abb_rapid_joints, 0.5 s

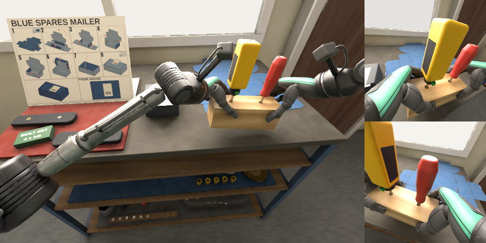R joints -22 120 29 104 122 -26 27, 609 -231 852, -3 50 -87, 100 4 -2, 66, tips 14 8 124, 21 92 128, 3 87 125, -13 88 122, -28 91 109. L joints 77 18 -57 99 41 -61 81, 607 -129 868, 0 -71 -70, -100 2 -2, 64, tips 16 -7 125, 21 -86 125, 4 -86 125, -13 -85 121, -28 -95 107. Torso joints 112. Base. Head 1 24. Camera 231 1 1144, 74 1 -67, 1 -100 -1
T_ROB_R: MoveAbsJ [-22.1,119.7,29.4,104.0,121.8,-26.5,27.3], vmax, fine, tool0;
T_ROB_R: g_MoveTo 66.4;
T_ROB_R: Set_thumb [14.1,8.1,124.5];
T_ROB_R: Set_index [20.9,91.8,127.8];
T_ROB_R: Set_middle [3.2,87.2,125.0];
T_ROB_R: Set_ring [-12.7,88.0,121.6];
T_ROB_R: Set_little [-27.7,90.6,108.8];
T_ROB_L: MoveAbsJ [76.8,18.4,-56.9,98.8,40.7,-60.6,81.1], vmax, fine, tool0;
T_ROB_L: g_MoveTo 64.1;
T_ROB_L: Set_thumb [16.1,-6.8,124.7];
T_ROB_L: Set_index [20.6,-86.2,125.2];
T_ROB_L: Set_middle [4.4,-85.8,125.5];
T_ROB_L: Set_ring [-12.5,-84.6,121.5];
T_ROB_L: Set_little [-27.9,-95.2,107.0];
Set_torso [111.7];
Set_base [0.0,0.0,0.0];
Set_head [0.9,24.0];

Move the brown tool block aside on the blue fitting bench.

T_ROB_R: MoveAbsJ [-17.3,119.6,31.3,102.9,123.5,-32.8,28.3], vmax, fine, tool0;
T_ROB_R: g_MoveTo 51.0;
T_ROB_R: Set_thumb [18.1,41.1,119.5];
T_ROB_R: Set_index [19.9,83.5,128.4];
T_ROB_R: Set_middle [4.0,72.2,122.4];
T_ROB_R: Set_ring [-12.5,84.5,121.6];
T_ROB_R: Set_little [-27.7,90.6,109.0];
T_ROB_L: MoveAbsJ [81.9,17.4,-55.0,98.8,44.6,-65.2,81.1], vmax, fine, tool0;
T_ROB_L: g_MoveTo 49.2;
T_ROB_L: Set_thumb [17.9,-41.7,118.7];
T_ROB_L: Set_index [20.6,-66.0,123.2];
T_ROB_L: Set_middle [4.4,-77.7,124.3];
T_ROB_L: Set_ring [-11.8,-79.9,120.8];
T_ROB_L: Set_little [-27.9,-96.2,107.0];
